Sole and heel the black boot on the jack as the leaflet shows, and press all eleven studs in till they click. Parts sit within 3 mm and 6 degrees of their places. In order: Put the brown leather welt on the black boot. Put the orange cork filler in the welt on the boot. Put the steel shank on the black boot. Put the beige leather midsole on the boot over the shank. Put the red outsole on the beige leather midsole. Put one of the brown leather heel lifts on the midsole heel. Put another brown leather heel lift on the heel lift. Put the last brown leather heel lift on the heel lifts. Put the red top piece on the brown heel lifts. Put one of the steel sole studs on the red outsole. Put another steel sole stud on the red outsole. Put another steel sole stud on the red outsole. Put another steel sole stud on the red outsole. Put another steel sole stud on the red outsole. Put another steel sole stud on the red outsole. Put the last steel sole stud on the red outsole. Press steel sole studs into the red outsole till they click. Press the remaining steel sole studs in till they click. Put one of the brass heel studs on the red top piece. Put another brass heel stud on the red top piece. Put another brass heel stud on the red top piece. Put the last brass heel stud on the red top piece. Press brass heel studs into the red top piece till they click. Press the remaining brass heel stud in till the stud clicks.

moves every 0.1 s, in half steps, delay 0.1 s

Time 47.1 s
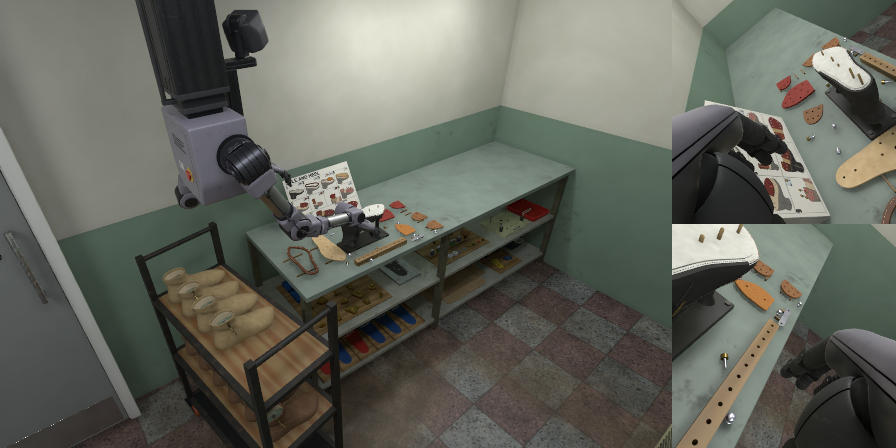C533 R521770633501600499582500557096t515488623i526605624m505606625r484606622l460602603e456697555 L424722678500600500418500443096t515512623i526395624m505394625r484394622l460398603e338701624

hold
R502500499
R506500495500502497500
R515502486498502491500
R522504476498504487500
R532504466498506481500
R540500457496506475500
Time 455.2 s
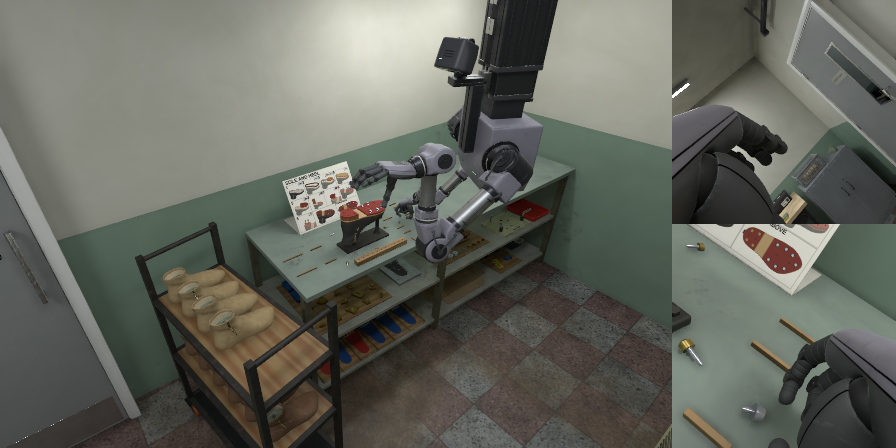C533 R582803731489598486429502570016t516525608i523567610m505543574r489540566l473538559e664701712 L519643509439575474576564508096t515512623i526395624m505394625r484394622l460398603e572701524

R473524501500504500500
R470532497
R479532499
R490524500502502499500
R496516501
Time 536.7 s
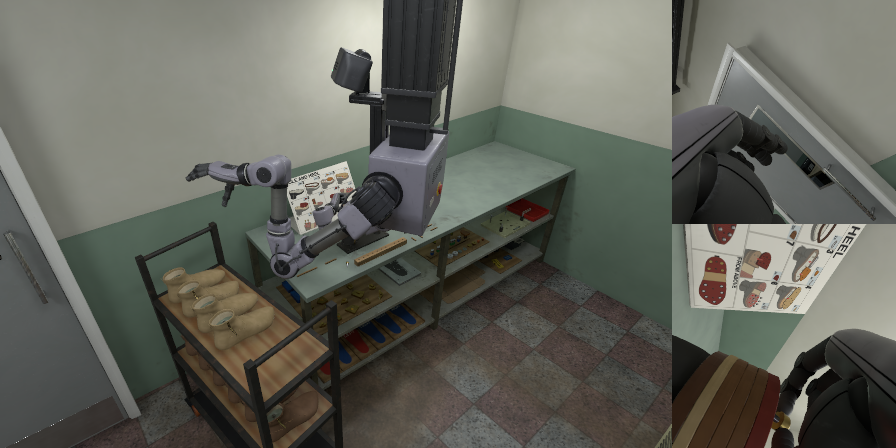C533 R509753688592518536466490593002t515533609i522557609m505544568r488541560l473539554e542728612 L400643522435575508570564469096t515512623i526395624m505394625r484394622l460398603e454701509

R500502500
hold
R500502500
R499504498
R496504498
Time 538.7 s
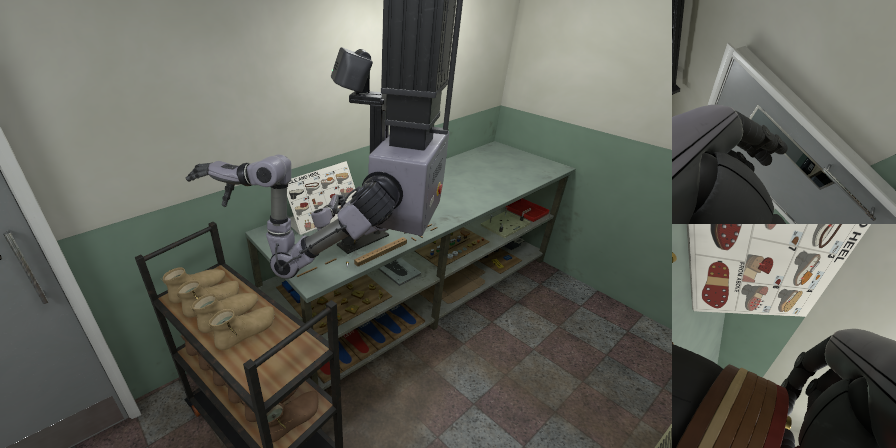C533 R508756687592518535466490593002t515533609i522557609m505544568r488541560l473539554e540727612 L400643522435575508570564469096t515512623i526395624m505394625r484394622l460398603e454701509

hold
hold
hold
hold
Rt500502499i500498499
Rt500501500i500499500
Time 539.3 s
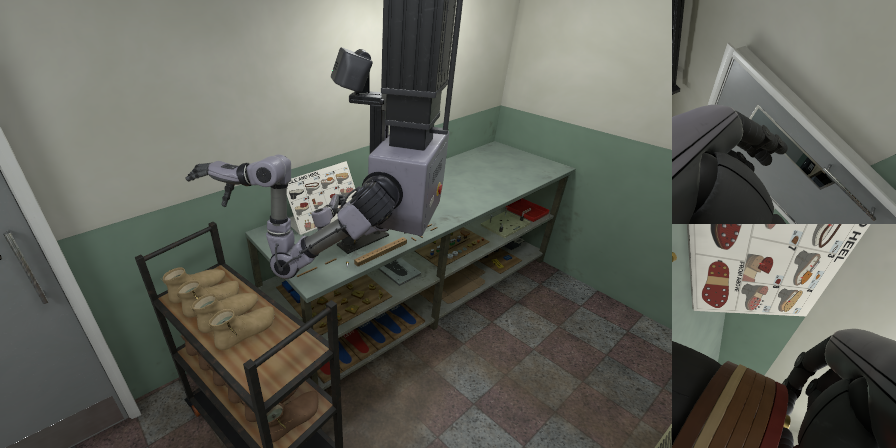C533 R508755687592518536466490593002t516533609i522557609m505544568r488541560l473539554e541727612 L400642522435575508570564469096t515512623i526395624m505394625r484394622l460398603e454701509

Rt500499500i500501500
hold
Rt500499500i500501500
R501500502t500499500i500501500
Rt500495500i500505500
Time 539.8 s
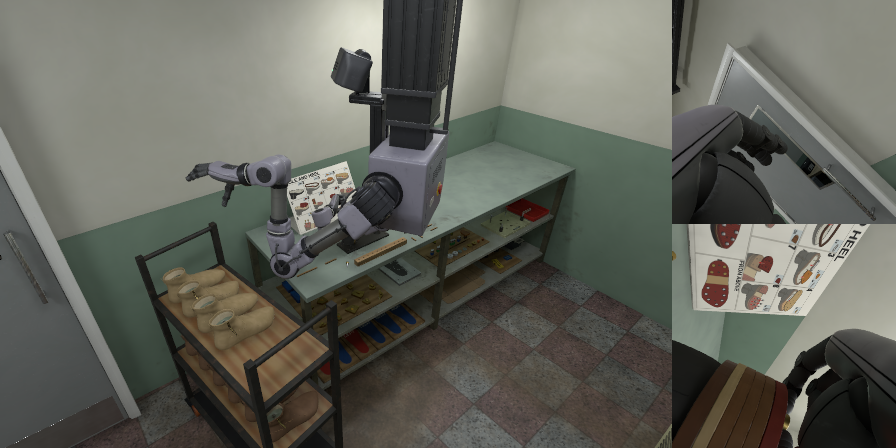C533 R508755687592518536466490593005t516532609i522558609m505544568r488541560l473539554e541727612 L400643522435575508570564469096t515512623i526395624m505394625r484394622l460398603e454701509

Rt500491500i501510500m500500503r500499503l500499502
Rt500493500m500500504r500499504l500499504
Rt500498500m500500505r500499505
Rl500500503
Rr500500502
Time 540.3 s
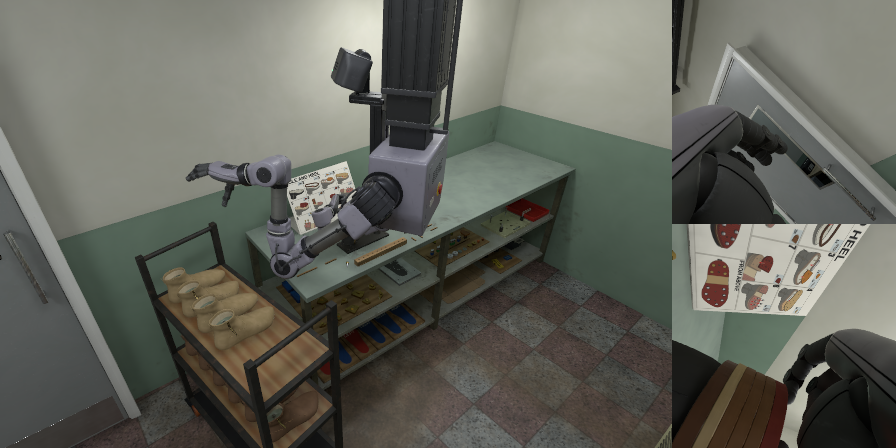C533 R508755687592518536466490593017t516524609i523568609m505544572r489540563l473538558e541727612 L400643522435575508570564469096t515512623i526395624m505394625r484394622l460398603e454701509

Ri500499500m500500501r500500501
Rr500500501l500500501
R500498500
R497492500
R498480497
R498466494
R504460492
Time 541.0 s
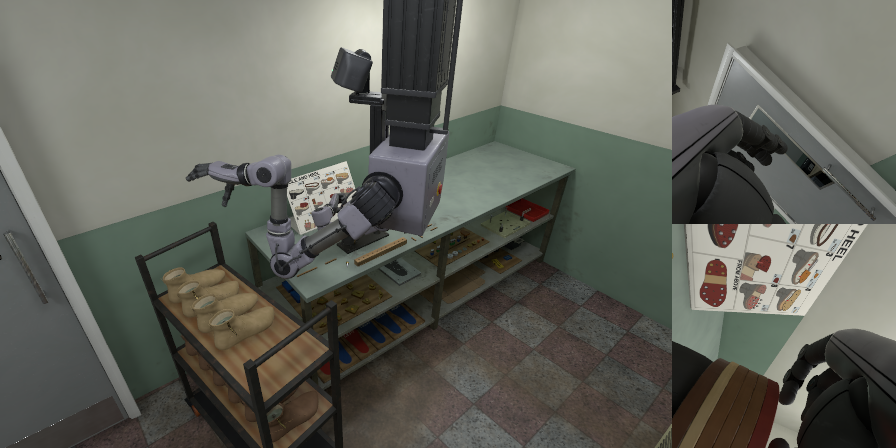C533 R508753687592518536466490593015t516525609i523567609m505544574r489540566l473538560e541727612 L400643522435575508570564469096t515512623i526395624m505394625r484394622l460398603e454701509

R510462493
R512470493
hold
R502494499
hold
